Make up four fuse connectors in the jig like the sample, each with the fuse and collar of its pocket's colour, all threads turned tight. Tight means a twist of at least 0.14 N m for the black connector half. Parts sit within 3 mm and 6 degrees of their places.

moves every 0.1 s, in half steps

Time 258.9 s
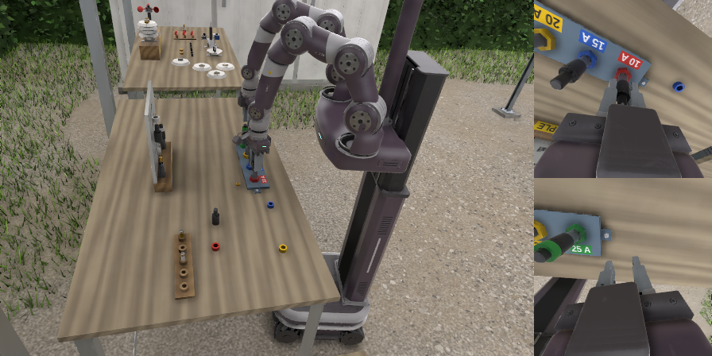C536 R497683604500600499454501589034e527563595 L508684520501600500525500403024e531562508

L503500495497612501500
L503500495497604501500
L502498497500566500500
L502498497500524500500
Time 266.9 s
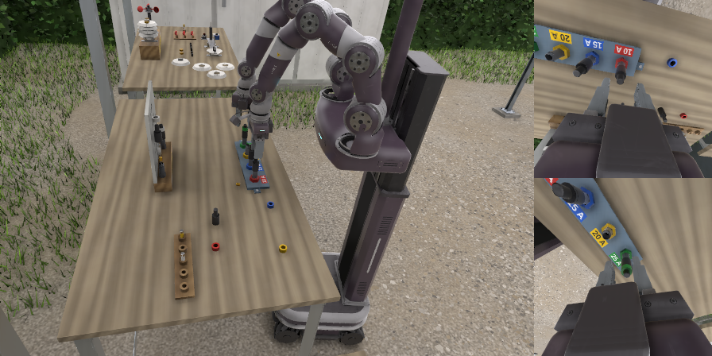C536 R493669570499600496401500517034e532553575 L507666518500600500523500403046e540550503

R493500432497462501500 L483446442501478498500
R493500432497464501500 L473482415500476500500
R492500431496464500500 L469510401498476499500
R493498432497464498500 L469524401498478499500
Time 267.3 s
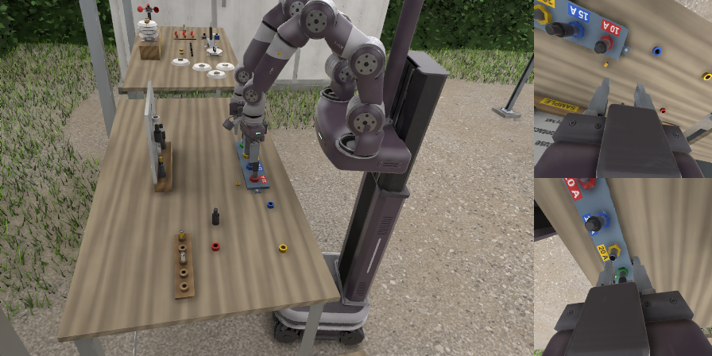C536 R491669553502600494401501486034e530556565 L500664498501600501541501409046e538548491

R495498433498464499500 L471532402498478499500
R495498433497462501500 L473532403497478501500
R497500434496462500500 L473532403497478501500
R494500434496464500500 L470532404499476502500
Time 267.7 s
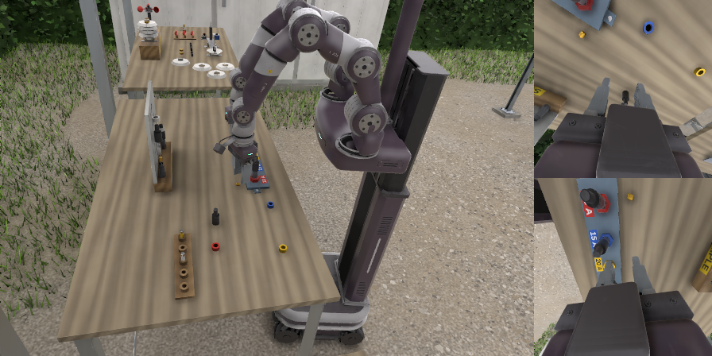C536 R490669540503600494408501462034e529557559 L495670481501600501554500416046e532552483

R494500434497464501500 L470534404499476502500
R494502434498462499500 L470534404497478501500
R494504434497462498500 L470532404497478501500
R496508435497464498500 L472532405497478501500
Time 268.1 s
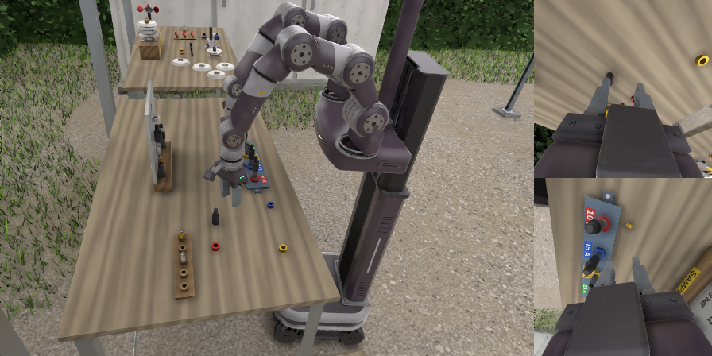C536 R488670526506600494422501437034e528562551 L488677460501600501567501426046e526560470

R497516438497464501500 L472534405497478501500
R496526442497464501500 L472536408496478502500
R496540454497464498500 L476536417497476501500
R498550471497464498500 L479534428499476502500
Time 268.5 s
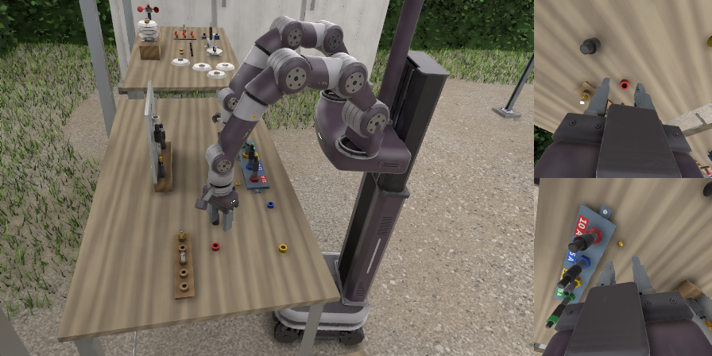C536 R487677514509599495442501419034e525570543 L482685442501600501579500439046e521570459

R500554488498462499500 L486532448499478502500
R503550499497462501500 L491526467497478501500
R504538505497464501500 L496518484497478501500
R504526505498464499500 L500510493499478502500
